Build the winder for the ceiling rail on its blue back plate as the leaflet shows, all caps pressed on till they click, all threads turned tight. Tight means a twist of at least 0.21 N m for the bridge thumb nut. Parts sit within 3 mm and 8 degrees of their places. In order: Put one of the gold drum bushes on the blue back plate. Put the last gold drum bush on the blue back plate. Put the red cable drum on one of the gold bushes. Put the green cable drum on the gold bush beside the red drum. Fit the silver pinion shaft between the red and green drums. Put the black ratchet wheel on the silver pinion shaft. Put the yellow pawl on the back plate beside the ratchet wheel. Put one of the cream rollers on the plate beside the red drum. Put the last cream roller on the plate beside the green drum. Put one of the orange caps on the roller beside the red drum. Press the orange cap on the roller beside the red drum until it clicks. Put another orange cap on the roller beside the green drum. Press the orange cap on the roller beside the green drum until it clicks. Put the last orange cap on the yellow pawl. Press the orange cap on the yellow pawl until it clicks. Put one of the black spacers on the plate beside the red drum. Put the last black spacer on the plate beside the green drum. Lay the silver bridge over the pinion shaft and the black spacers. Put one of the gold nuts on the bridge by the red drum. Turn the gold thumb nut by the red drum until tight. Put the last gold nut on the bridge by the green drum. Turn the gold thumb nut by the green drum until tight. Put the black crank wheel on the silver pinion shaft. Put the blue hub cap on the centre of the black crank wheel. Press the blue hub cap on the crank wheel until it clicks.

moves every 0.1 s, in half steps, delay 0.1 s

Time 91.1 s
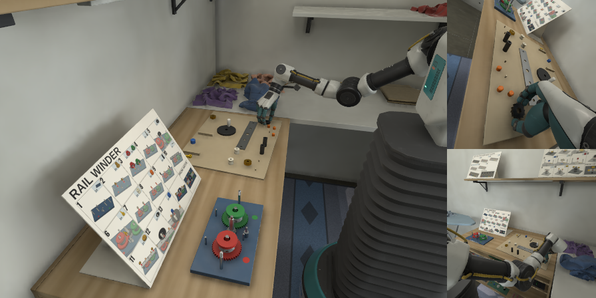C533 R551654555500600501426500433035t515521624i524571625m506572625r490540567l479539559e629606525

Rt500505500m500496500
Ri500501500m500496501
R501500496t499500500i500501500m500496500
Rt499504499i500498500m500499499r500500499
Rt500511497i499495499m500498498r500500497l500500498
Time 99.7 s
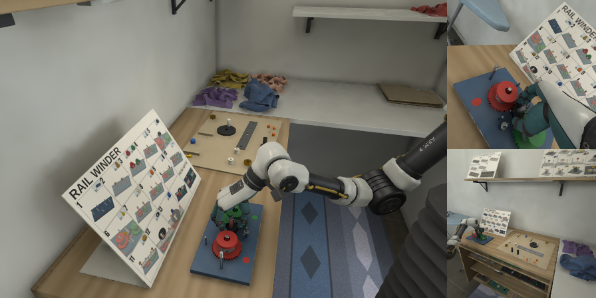C533 R503648384499600497401499484029t515524624i524568625m506568625r490543556l478542551e602625392

hold
Rt501506499i500496499m500497499
Rt499500500i500499500m500499500
Rt500498500i500502500m500502500
Rt500496500i500505500m500505500
Rt500495500i500507500m500506500r500499502l500499501
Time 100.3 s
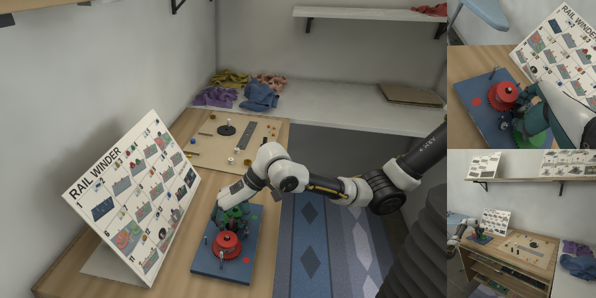C533 R503648384499600497401499484033t515522624i524570625m506570625r490543556l478542551e602625392

Rt500497500r500499504l500500503
Ri500502500l500499504
Rr500499506
Rr500499505l501498504
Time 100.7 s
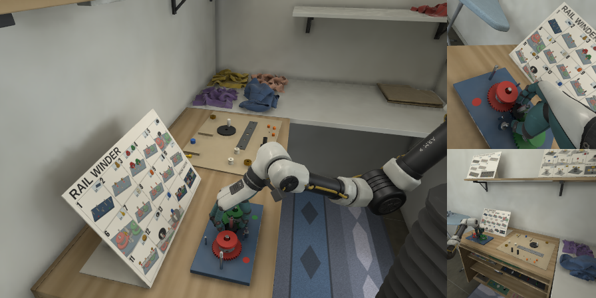C533 R503648384499600497401499484042t515519624i524575625m506575625r490542560l478541555e602625392

Rr500499505
R504486499r500500502l501499503
R504472499502500500500r500500501
R502452498
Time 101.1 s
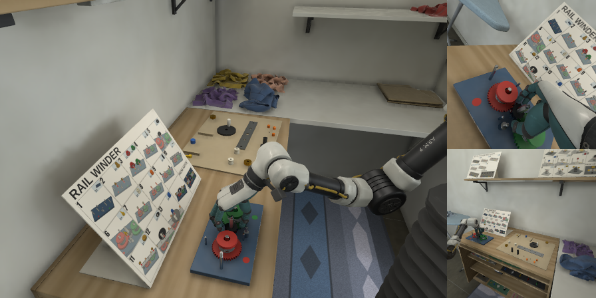C533 R503647384499600497401499484042t515518624i524575625m506575625r490540566l479539558e602625392

R501434496504500499500l500500501
R502432498t500505500i500495500m500496500
R502444498
R502466500502500500500i500495500m500496500
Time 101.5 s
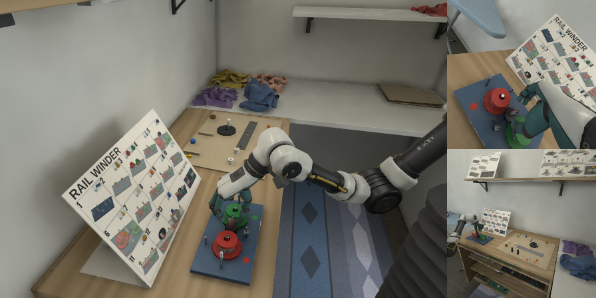C533 R503635384500600499401499484037t515521624i524573625m506573625r490540566l479539560e597622391

Rt500504500i500496500m500496500
Rt500502500i500498500m500499500
Rt500507499i499496499m500497499r500500498l500500498
Rt500501500i500498500m500499500r500500501l501500500
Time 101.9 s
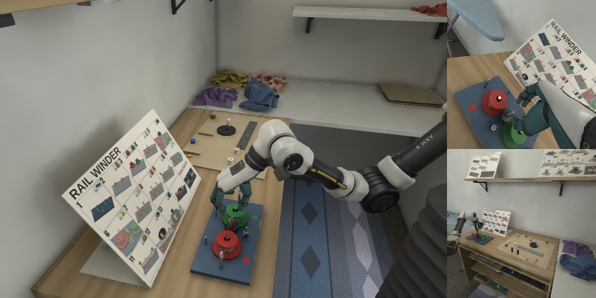C533 R503632384500600500401500484029t515525624i524568625m506569625r490540566l479539560e596622390

Rt500499500i500501500m500501500r500500501 B501497499
R504496497t500503500i500499500m500499500r500500501l501500500 B503489497
Rt500499500i500501500m500499500l500500501 B506478494
Rl499500500 B509466491
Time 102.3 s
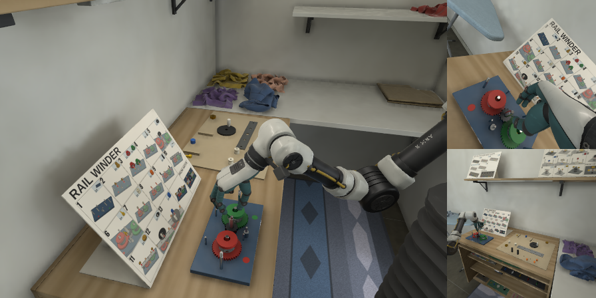C533 R503631385500600501401500484026t515527624i524567625m506569625r490540566l479539559e596622392

B511456489
B513448487
R500498502l501500500 B515442485
B516439484
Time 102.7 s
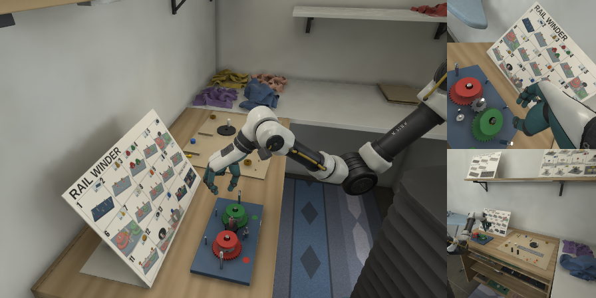C533 R496632408500600500401500488027t515526624i524568625m506567625r490540566l478539559e589622411

B515439483
B515440484
B514444485
B512451487
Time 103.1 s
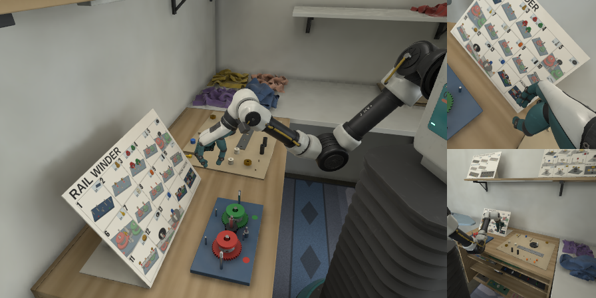C533 R487632444500600500400500493027t515526624i524568625m506567625r490540566l479539560e579622445

B510460489
B508470492
B505482495
hold
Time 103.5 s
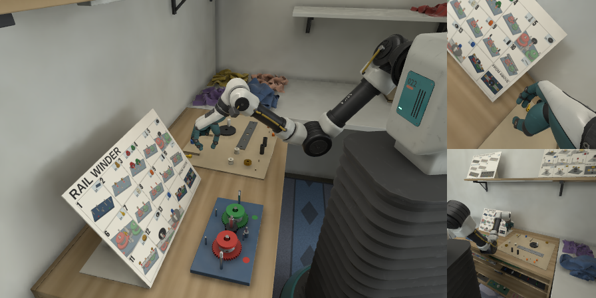C533 R483632464500600500400500496027t515526624i524568625m506567625r490540566l479539560e576622458

hold
hold
hold
hold
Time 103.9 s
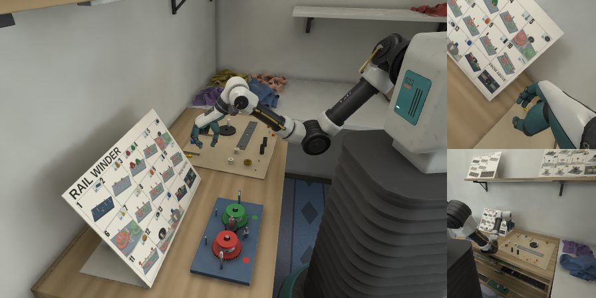C533 R483631463500600500400500496027t515526624i524568625m506567625r490540566l479539560e576622458

hold
hold
hold
hold
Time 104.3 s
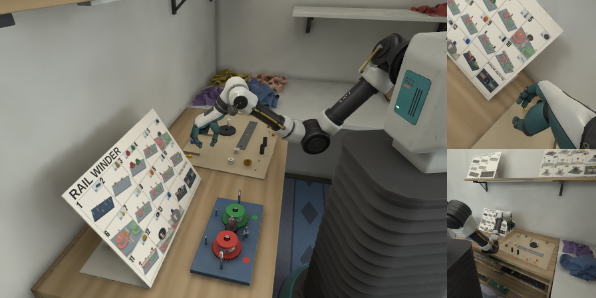C533 R482632465500600500400500496027t515526624i524568625m506567625r490540566l479539560e576622459

hold
R500498500
R488504510500502500500
R473512521500504500500
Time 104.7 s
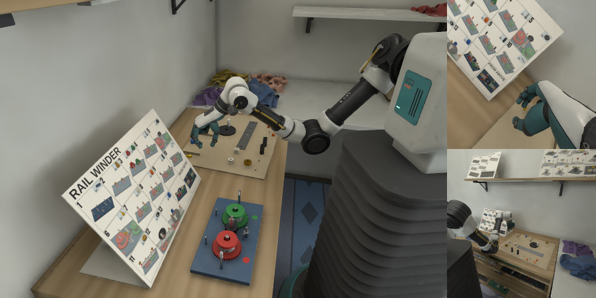C533 R482632464500600500400500496027t515526624i524568625m506567625r490540566l479539560e576622459

R456522535500506500500
R441530545500508500500
R432532553500510502500
R431534553500510502500
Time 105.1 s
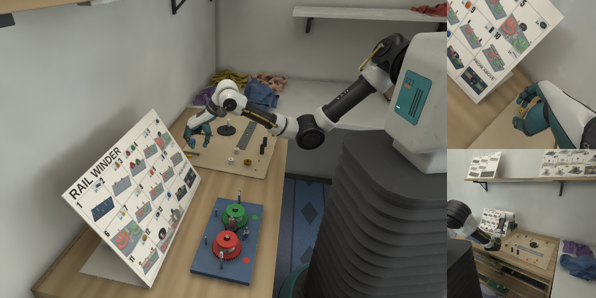C533 R472638473501600500400501501027t515526624i524568625m506567625r490540566l479539560e568616464

R434536553500510502500
R442534547502510502500
R458532534
R477524517500504502500
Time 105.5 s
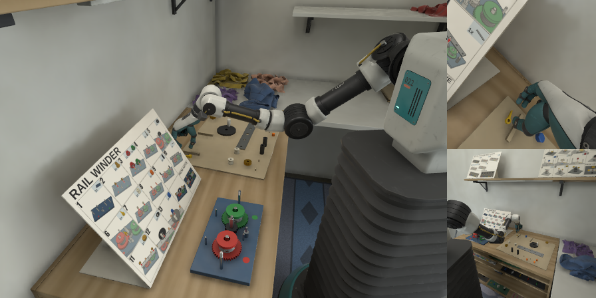C533 R458646483501600500400501508027t515526624i524568625m506567625r490540566l479539560e558606465

R493514505
hold
hold
hold
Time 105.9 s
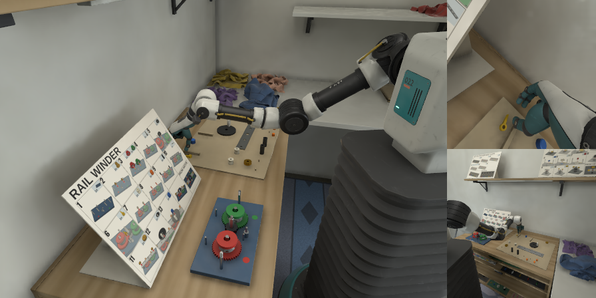C533 R456649485500600500400500509027t515526624i524568625m506567625r490540566l479539560e557605465

R502506498
R499516496
R499520496502498500500
R500516498
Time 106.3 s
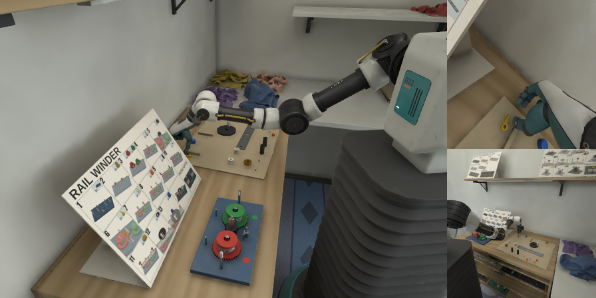C533 R456652485500600500400500509027t515526624i524568625m506567625r490540566l479539560e557605464

R499508492
R497500486
R497496482
R498494480
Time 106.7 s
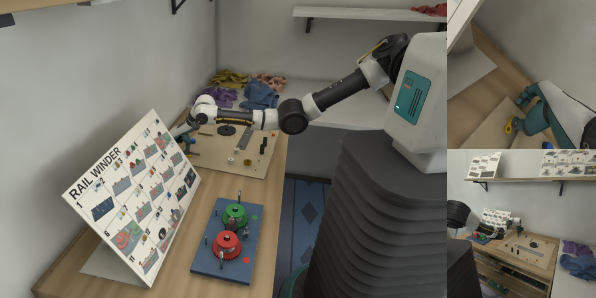C533 R455654483500600500400500508027t515526624i524568625m506567625r490540566l479539560e556604463

R501494482
R505496483
R507496484
R509496484
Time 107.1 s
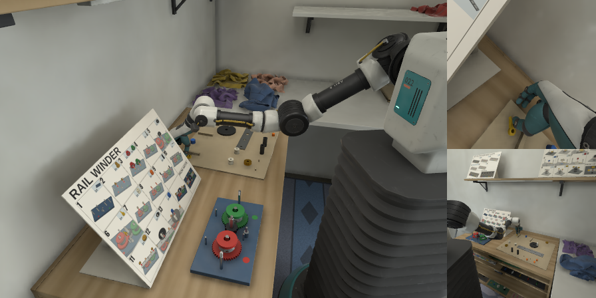C533 R454654480500600501400500508027t515526624i524568625m506567625r490540566l479539560e557605461

R511496484
R514494485
R510482490m500500501
R510470498500502500500
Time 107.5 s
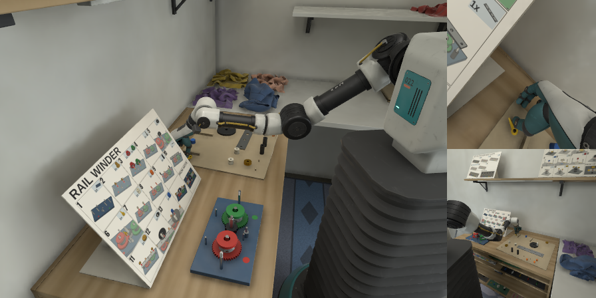C533 R456654477500600500400500508027t515526624i524568625m506567625r490540566l479539560e559608460

R522470508500504500500
R537482515500506500500
R542492519500506500500
R535494516500506500500
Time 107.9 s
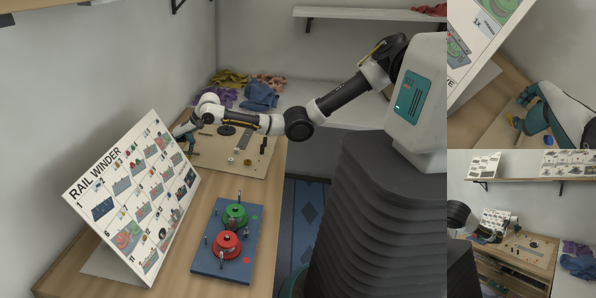C533 R460649479500600501401500511027t515526624i524568625m506567626r490540566l479539560e563611462

R522496510500504500500
hold
R502496498
hold
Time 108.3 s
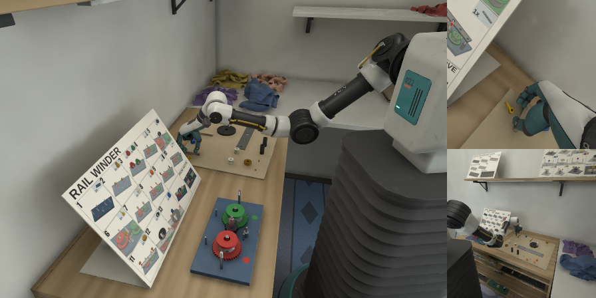C533 R465649481500600500401500514027t515526624i524568625m506567626r490540566l479539560e567614464

hold
hold
R504488497500504500500
R502480498500510500500
R501480496500518500500
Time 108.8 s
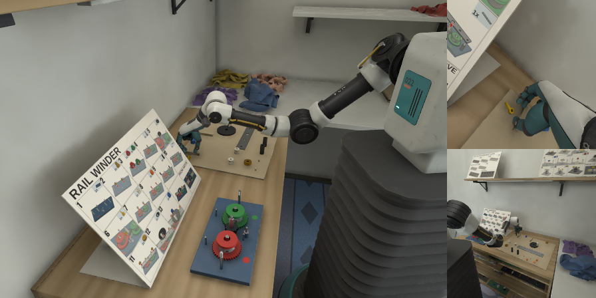C533 R465648481500600500401500516027t515526624i524568625m506567626r490540566l479539560e566614464

R501488494500526500500
R501494492500530500500
R501496492500532500500
R502498491500532500500
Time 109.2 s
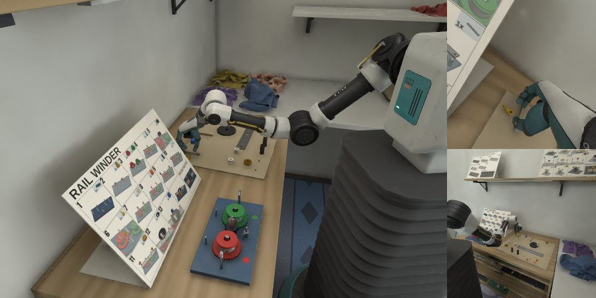C533 R465646480500600500405500531027t515526624i524568625m506567626r490540566l479539560e566614461

R503500493500528502500
R501508496500520502500
R502514498502514500500
hold
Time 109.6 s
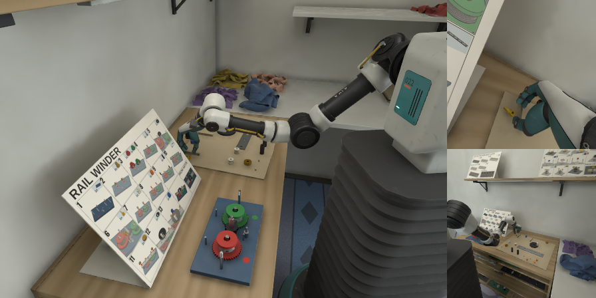C533 R465648479499600500414500550027t515526624i524568625m506567626r490540566l479539560e565614456

R501500496500502500500
R502496498
hold
R502498500t500505500i500495500m500494499
R502508500t500510500i500490500
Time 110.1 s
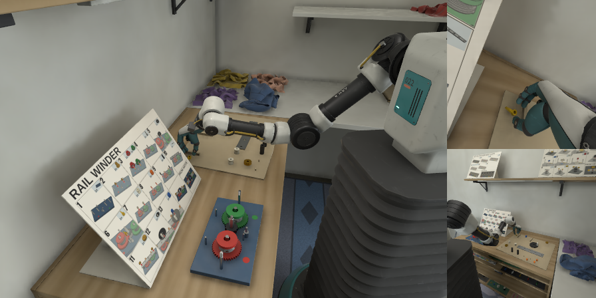C533 R465649479500600500415500552026t515526624i524567625m506567626r490540566l479539560e565614456

R502518500i500495500m500495500
R502524500t500503500i500495500m500496500
R502520498t500499500i500499500m501500500
R502510498t500503499i499496499m500498499r500500499l500500499
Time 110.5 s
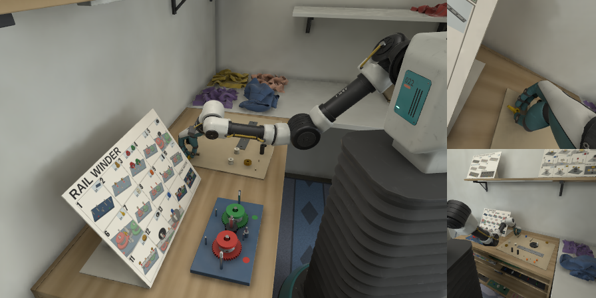C533 R465654479500600500415500552011t515534624i524559625m506560625r490540566l479539560e565614455

Rt501507498i499496499m500498499r500500497l500500497
Rt501508498i499496499m500497499
Rt501508498i500496499m500497499r500500497l501500497
Rt501508498i499495499m500496499r500500497
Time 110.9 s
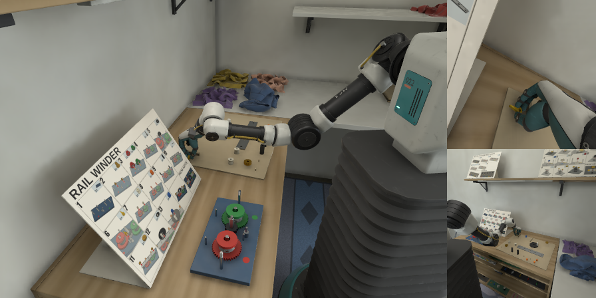C533 R465655479500600500415500552006t515536623i523557625m506559624r490540563l479539557e565614455

R502494500r500500497l501501498
R504476497t501508498r500500497l500501498
R502450500t501509498i499494498m500496499l500500498
R502418500t501509497r500501497l500500498
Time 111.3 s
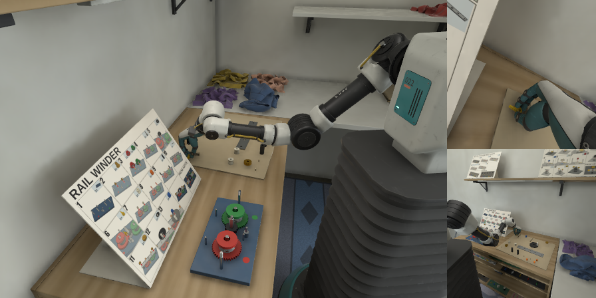C533 R465652479500600500415500552005t515537624i523557625m506558625r490540560l479540554e565614455

R502400498
R502410498
R502434498m499495498r500501499l500501499
R502466498
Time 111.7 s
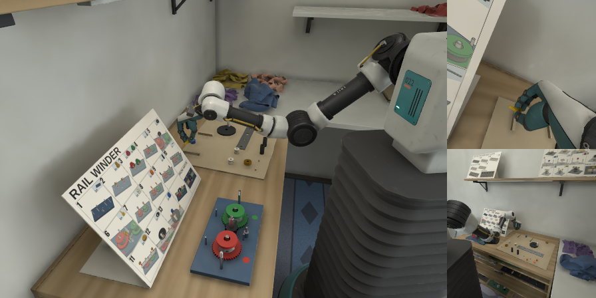C533 R465633479500600500415500552005t515537624i523556625m506558625r490541557l479540552e561611456

R502486498
Rm500496498r499501499l500501499
hold
R504496497
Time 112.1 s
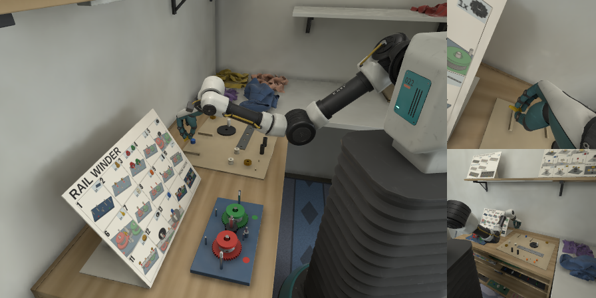C533 R465632479500600500415500552005t515537624i523556625m506557625r490542556l478542551e561610456

R507496493500508500500
R514496487500518500500
R519496482500528500500
R524496477500536500500
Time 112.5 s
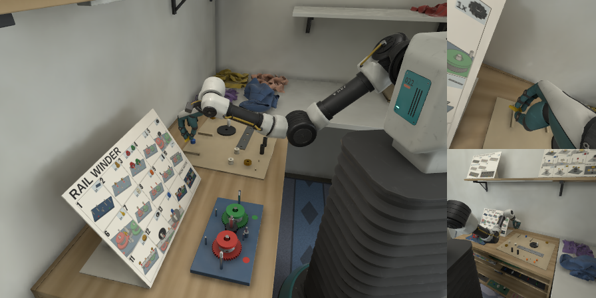C533 R466632478500600500419500559005t515537624i523556625m506557625r490542556l478542551e561611454

R528496475500540500500
R528496475502540500500
R528496475502540498500
R527496473500540498500
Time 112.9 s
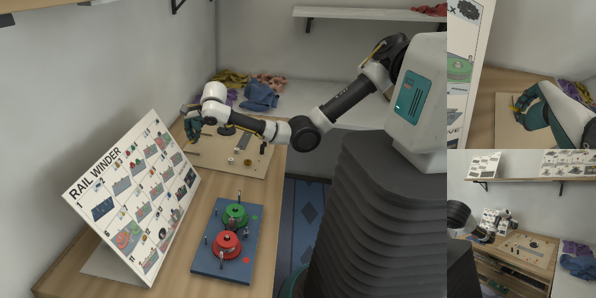C533 R472632473500600500439500579005t515537624i523556625m506557625r490542556l478542551e562612447

R526496475500540500500
R526496475500540500500
R526496475500540500500
R526496477500538500500
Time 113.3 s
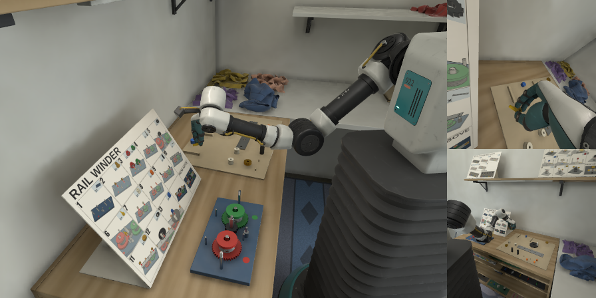C533 R477632468500600500465500594005t515537624i523556625m506557625r490542556l478542551e562611441

R521496482502530498500
R516496485502520498500
R509496492500510500500
Rt500508497r500501499
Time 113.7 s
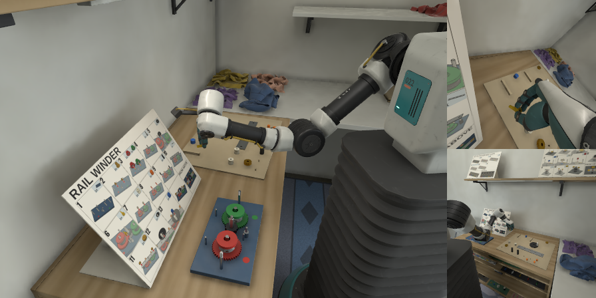C533 R481632464500600500484500599005t515537624i523556625m506557625r490542556l478542551e561609436

R502496500
hold
hold
B499504500
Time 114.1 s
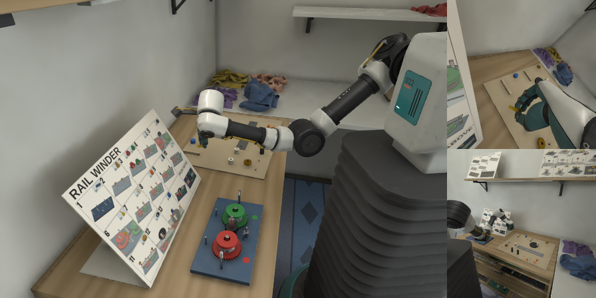C533 R481632465500600500484500599005t514537623i523556625m506557625r490543556l478542551e561609436

B497511500
B494520500
B491528500
B489535500
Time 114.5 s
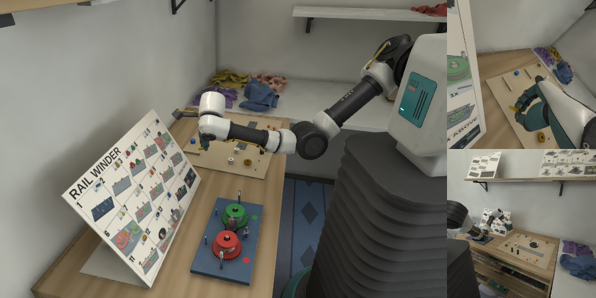C533 R483632459500600500484500599005t514537623i523556625m506557625r490543556l478542551e562609432

B488542501
B486547501
B485551500
B484555500
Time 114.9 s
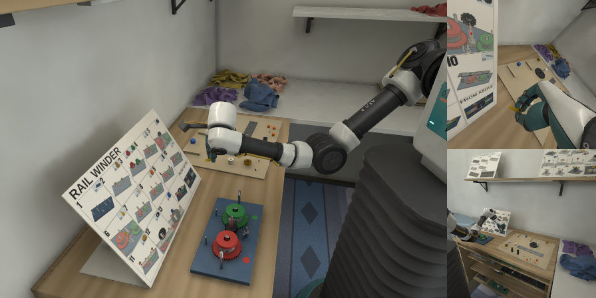C533 R491632437500600500484500599005t514537623i523556625m506557625r490543556l478542551e571609409

B483557501
B483559501
B483558501
B483556501
